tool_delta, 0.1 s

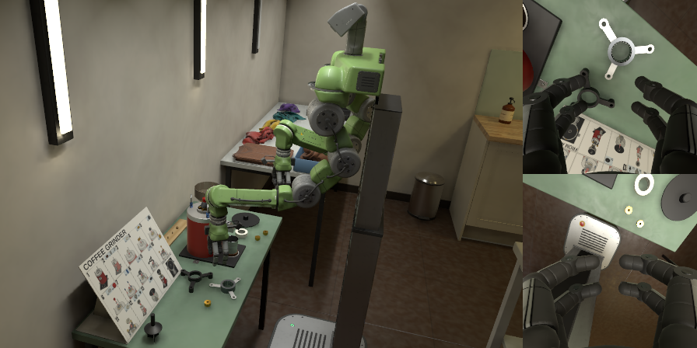R 131 791 1689, 0 100 -1, -17 1 99, 20, tips 19 -18 131, 18 18 130, -18 18 130, -18 -18 130. L -104 951 1389, 1 100 0, 30 0 -95, 59, tips 19 38 147, 18 -37 147, -18 -38 147, -18 38 147. Base. Camera 1811, 3 40 92, 100 -7 0

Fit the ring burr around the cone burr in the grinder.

R500500500500500500499t500500500i500500500m500500500r500500500 L521514551500497492501t500500500i500500500m500500500r500500500 B500500500
